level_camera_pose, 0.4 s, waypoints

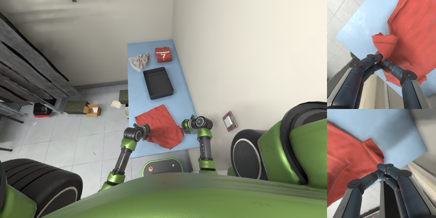R 162 858 272, 0 100 0, 92 0 -40, 0, tips 0 -1 142, 12 -1 144, -12 -3 145. L -126 866 239, 0 100 0, 60 0 80, 0, tips 0 8 145, 12 -5 147, -12 -5 147. Base. Head -8 62. Camera 1818, 0 88 47, 100 0 0
R541715318500600500592500460000t500500500i500500500m500500500 L468717310500600500560500580000t500500500i500500500m500500500 B500500500 E500500

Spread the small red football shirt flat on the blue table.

R540715318500600500592500460000t500499500i500501499m500503500 L469717310500600500560500580000t500470481i500524486m500523487
